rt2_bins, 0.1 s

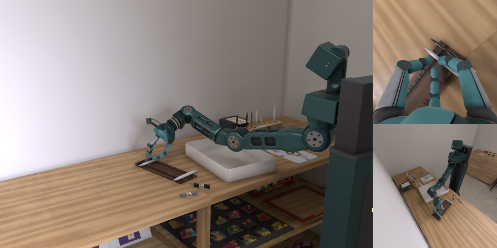R 624 432 58, 17 54 -83, 41 -80 -44, 17, tips 0 -16 153, 14 8 153, -14 8 153. Base. Camera -958 1201 747, 82 -49 -30, -51 -86 0

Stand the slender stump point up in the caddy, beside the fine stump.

0 128 128 126 128 128 128 226 128 128 128 128 128 128 128 128 128 128 128 128
